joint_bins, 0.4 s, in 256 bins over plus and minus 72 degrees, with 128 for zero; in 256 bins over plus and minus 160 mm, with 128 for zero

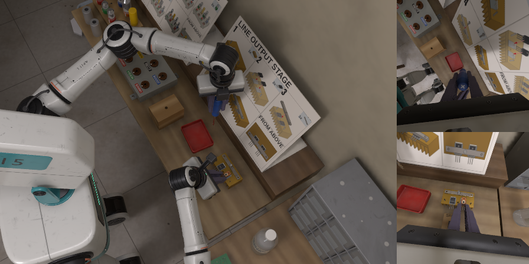R joints 66 19 -79 106 -144 87 70, 524 1 58, 56 12 -82, 21 -98 0, 12. L joints 108 25 -92 67 -77 102 124, 554 169 244, 0 0 -100, 99 -16 0, 27. Torso joints 304. Base. Camera 258 -380 1415, 17 38 -91, 95 -32 4

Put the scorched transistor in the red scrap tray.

129 128 129 131 130 131 128 18 128 128 128 128 128 128 128 0 128 128 128 128
